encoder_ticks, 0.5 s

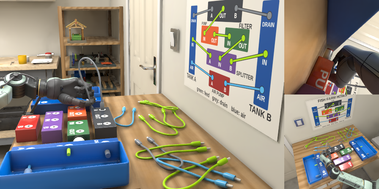R joints -48 -8 114 -65 -53 -16, 545 206 72, 77 -58 -26, 61 79 7, 0, tips 22 46 129, 25 63 131, 8 53 85, -13 48 75. Torso joints 699. Base. Camera 480 -835 371, 22 94 -25, 97 -23 0
1504,1959,3340,1310,1445,1870,0,22,46,129,25,63,131,8,53,85,-13,48,75,699,0,0,2048

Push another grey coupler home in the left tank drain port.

1504,1961,3355,1321,1438,1851,0,27,72,112,31,40,113,8,53,77,-13,50,69,699,0,0,2048
